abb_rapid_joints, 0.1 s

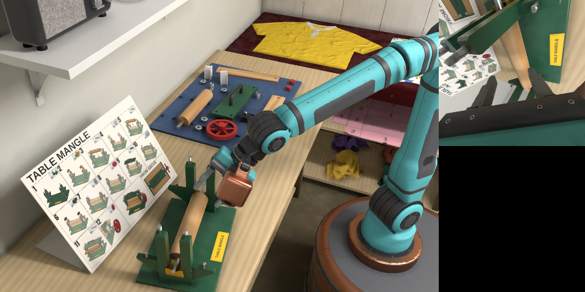R joints -42 -4 113 -9 30 -47, 582 447 155, 54 38 -75, -82 3 -58, 61. Base. Camera 299 1205 934, 25 -75 -61, -94 -33 1
MoveAbsJ [-42.1,-4.0,112.6,-9.5,30.3,-47.2], vmax, fine, tool0;
g_MoveTo 60.8;
Set_base [0.0,0.0,0.0];

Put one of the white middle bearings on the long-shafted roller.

MoveAbsJ [-35.9,-7.2,111.3,-1.1,36.9,-47.4], vmax, fine, tool0;
Set_base [-0.1,-0.1,0.0];
